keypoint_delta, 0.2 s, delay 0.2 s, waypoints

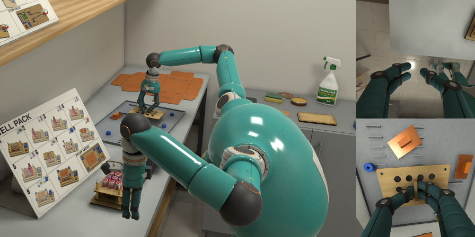R -96 801 1854, -10 99 3, -95 -11 29, 1, tips 0 -9 145, 12 9 146, -12 9 147. L -76 687 935, 0 100 0, 14 0 99, 17, tips 0 18 145, 12 -17 146, -12 -17 147. Base. Camera 858, 2 41 91, 100 -6 0

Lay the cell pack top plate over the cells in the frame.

R488464399501500499508501487t500512495i500491497m500490496 L499500500501500495502500504t500500500i500500500m500501500 B500500500
